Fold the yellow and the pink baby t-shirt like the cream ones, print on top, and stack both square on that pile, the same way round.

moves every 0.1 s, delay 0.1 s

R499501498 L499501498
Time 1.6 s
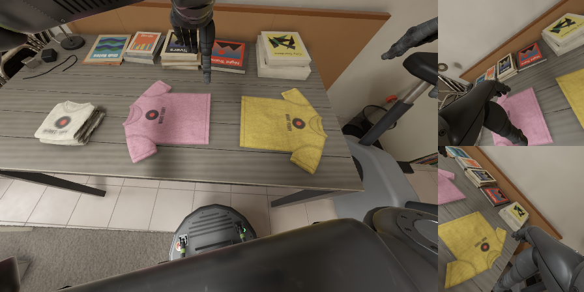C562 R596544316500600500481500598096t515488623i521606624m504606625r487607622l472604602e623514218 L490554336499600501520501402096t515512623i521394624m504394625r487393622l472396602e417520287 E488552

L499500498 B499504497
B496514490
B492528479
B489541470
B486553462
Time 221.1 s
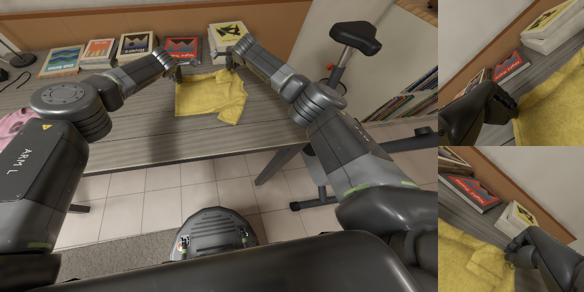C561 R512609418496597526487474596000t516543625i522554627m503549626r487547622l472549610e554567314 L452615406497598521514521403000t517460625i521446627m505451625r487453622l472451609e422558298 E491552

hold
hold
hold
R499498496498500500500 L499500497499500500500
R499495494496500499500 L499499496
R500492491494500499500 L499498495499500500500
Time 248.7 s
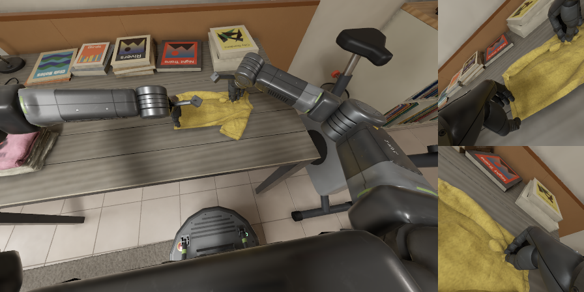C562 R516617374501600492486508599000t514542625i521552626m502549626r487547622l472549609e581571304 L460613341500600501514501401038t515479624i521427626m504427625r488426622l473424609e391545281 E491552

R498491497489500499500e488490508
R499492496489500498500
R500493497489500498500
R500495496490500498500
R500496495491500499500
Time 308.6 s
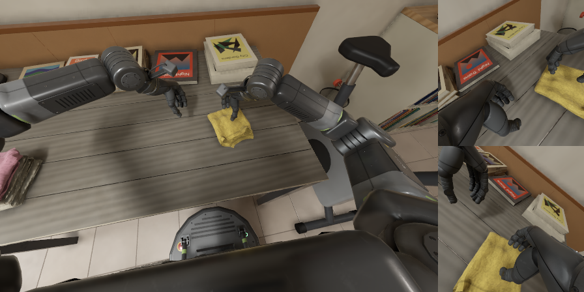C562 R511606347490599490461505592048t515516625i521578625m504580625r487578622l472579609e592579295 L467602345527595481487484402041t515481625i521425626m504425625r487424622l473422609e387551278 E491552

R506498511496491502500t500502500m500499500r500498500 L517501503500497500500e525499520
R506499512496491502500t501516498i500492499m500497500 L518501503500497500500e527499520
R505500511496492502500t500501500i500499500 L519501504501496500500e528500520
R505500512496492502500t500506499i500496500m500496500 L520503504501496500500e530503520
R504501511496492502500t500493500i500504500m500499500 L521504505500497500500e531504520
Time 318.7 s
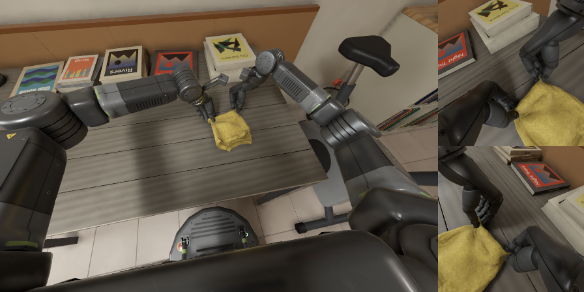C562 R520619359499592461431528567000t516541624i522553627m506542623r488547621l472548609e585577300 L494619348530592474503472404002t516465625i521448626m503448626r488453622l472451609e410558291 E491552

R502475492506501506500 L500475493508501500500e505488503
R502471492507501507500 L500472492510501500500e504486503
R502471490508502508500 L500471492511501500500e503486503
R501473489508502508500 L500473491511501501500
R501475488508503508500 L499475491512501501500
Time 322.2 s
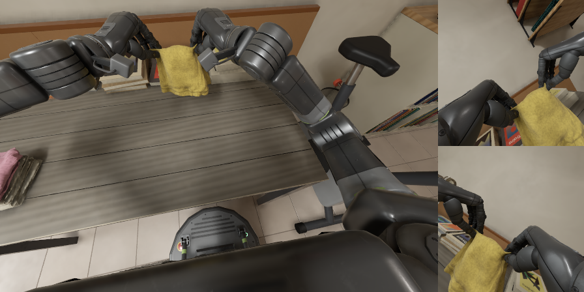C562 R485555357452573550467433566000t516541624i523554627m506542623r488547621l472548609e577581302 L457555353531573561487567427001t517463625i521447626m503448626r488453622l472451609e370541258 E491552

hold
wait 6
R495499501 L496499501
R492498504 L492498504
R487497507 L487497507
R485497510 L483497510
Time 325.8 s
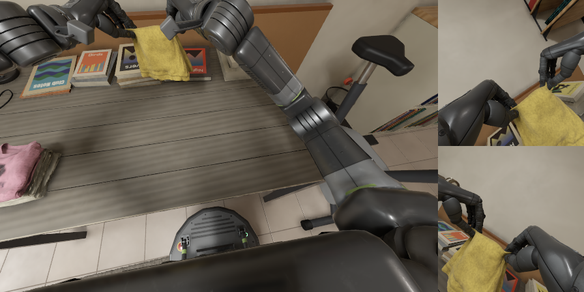C562 R470551369453573549467434567000t516541624i523554627m506542623r488547621l472548609e566575305 L442551365532573561488567426001t517463625i521447626m503448626r488453622l472451609e376535251 E491552

B483555504
B481559504
B480563505
B480565504
B480568504
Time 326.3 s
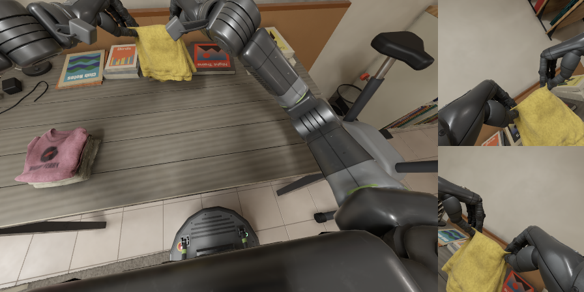C562 R472550368452573550467433567000t516541624i523554627m506542623r488547621l472548609e570576306 L443549364531572561487567427001t517463625i521447627m503448626r488453622l472451609e376535254 E491552

B479570504
B479570504
B479570504
B479570504
B479568504
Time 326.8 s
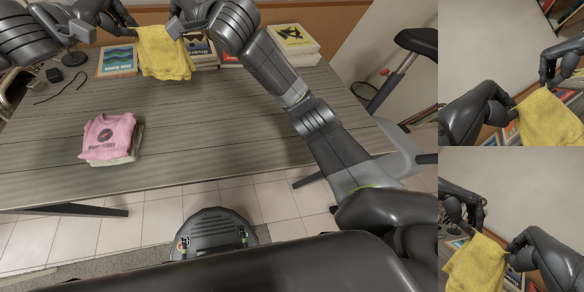C562 R472550368453573550467433566000t516541624i523554627m506542623r488547621l472548609e566576305 L443549364532572561488567427001t517463625i521447627m503448626r488453622l472451609e373535252 E491552

B480566504
B480562504
B478557504
B478552503
B481547502
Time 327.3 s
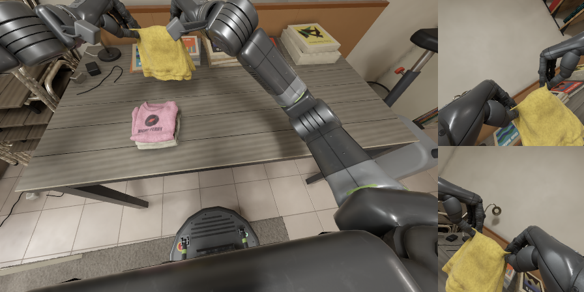C561 R471550371453572550467433566000t516541624i523554627m506542623r488547621l472548609e568577312 L443550367532572562487568427001t517463625i521447627m503448626r488453622l472451609e376537260 E491552

B486541502
B492535502
B496528501
B498521501
B499514501
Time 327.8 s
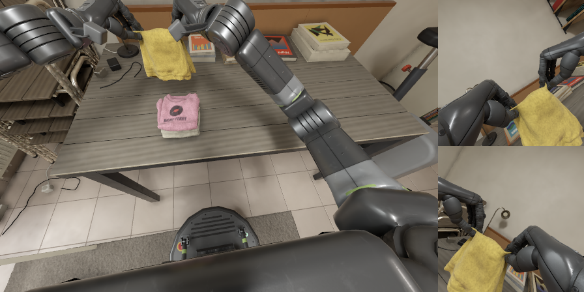C561 R471552375453573549467433567000t516541624i523554627m506542623r488547621l472548609e565578311 L443552371532573561488567427001t517463625i521447626m503448626r488453622l472451609e375537263 E491552

B500507501
hold
hold
hold
hold
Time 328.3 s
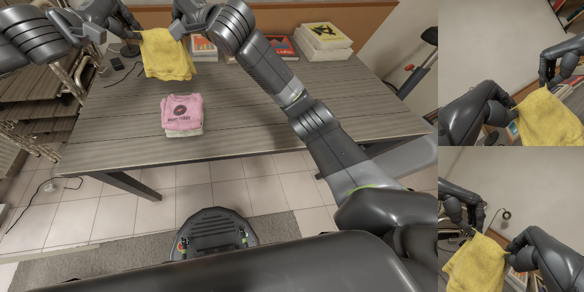C561 R471551375452573550467433567000t516541624i523554627m506542623r488547621l472548609e564578311 L443551371532573561487567427001t517463625i521447627m503448626r488453622l472451609e374537262 E491552

hold
hold
hold
hold
hold
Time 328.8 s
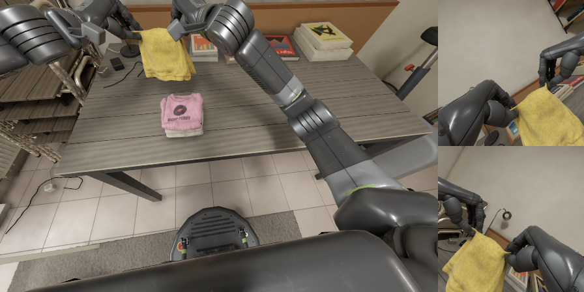C561 R471551375452573550467433566000t516541624i523554627m506542623r488547621l472548609e564578312 L442551370532572561488567427001t517463625i521447627m503448626r488453622l472451609e374537262 E491552

hold
hold
hold
hold
hold
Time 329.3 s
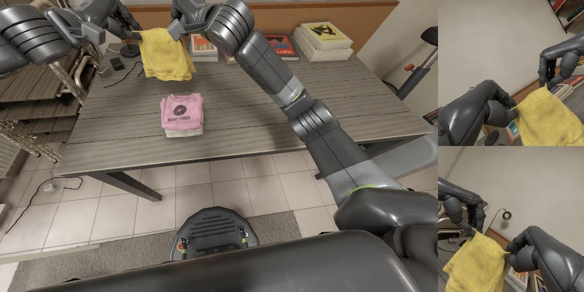C561 R471551375452573550467433566000t516541624i523554627m506542623r488547621l472548609e564578312 L442551370532572561488567427001t517463625i521447627m503448626r488453622l472451609e374537262 E491552

hold
hold
hold
hold
hold
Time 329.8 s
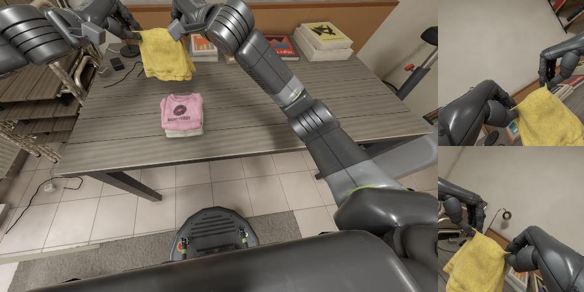C561 R471551375453573550467433566000t516541624i523554627m506542623r488547621l472548609e564578312 L442551370532573561488567427001t517463625i521447627m503448626r488453622l472451609e374537262 E491552

hold
hold
hold
hold
hold
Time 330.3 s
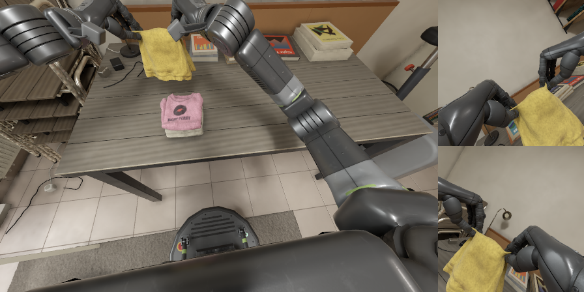C561 R471551375453573550467433566000t516541624i523554627m506542623r488547621l472548609e564578312 L442551370532573561488567427001t517463625i521447627m503448626r488453622l472451609e374537262 E491552

hold
hold
hold
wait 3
R502503501 L502503501
R503506503 L503506503
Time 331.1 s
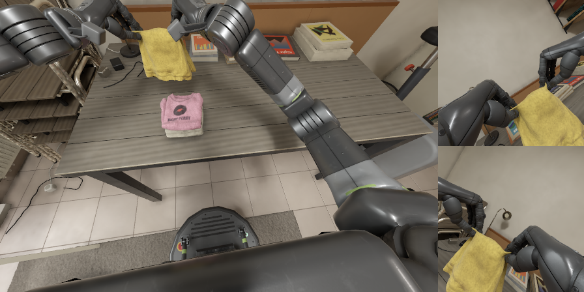C561 R471551375452573550467433566000t516541624i523554627m506542623r488547621l472548609e564578312 L442551371532572561488567427001t517463625i521447627m503448626r488453622l472451609e374538262 E491552

R505510505500501500500 L504510506500501500500
R506512506 L505512508
R506514506500502500500 L506514508500501500500
R507516506 L507516507500502500500
R507517505 L506517506
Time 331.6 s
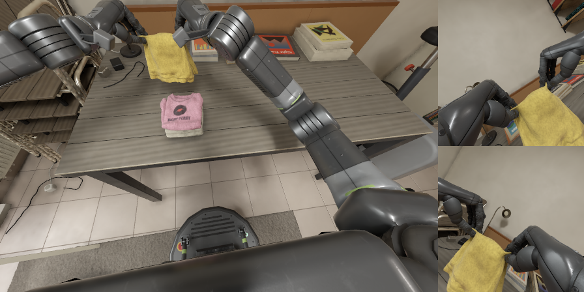C561 R473557378454573550468433567000t516541624i523554627m506542623r488547621l472548609e565581310 L444557374533573560486567427001t517463625i521447627m503448626r488453622l472451609e376541266 E491552

R507518504500501501500 L506518505
R507519502 L507519503500501500500
R507519501500501500500 L506519502
R505519500500501500500 L505519500
R504519498 L504519498
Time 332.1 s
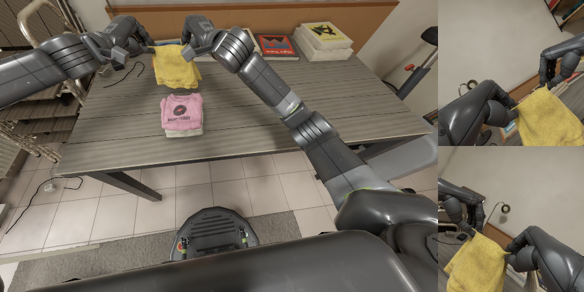C561 R476566380454573551469433568000t516541624i523554627m506542623r488547621l472548609e568587307 L447566376534573560485567427001t517463625i521447627m503448626r488453622l472451609e378548269 E491552

R502518493 L503518493
R503515489 L502516489
R502512486 L502512486
R503508485 L503508484
R503505482e506502497 L503506483
